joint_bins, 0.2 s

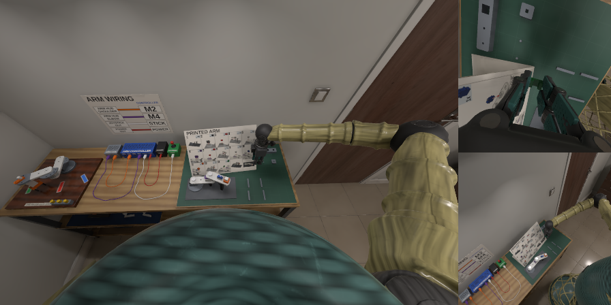R joints 85 42 70 111 77 69 156, 654 -127 135, 1 1 -100, -99 -10 -1, 23. Torso joints 843. Head 4 52. Camera 125 4 884, 61 4 -79, 7 -100 0

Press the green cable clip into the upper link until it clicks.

128 115 132 133 127 134 145 0 127 128 128
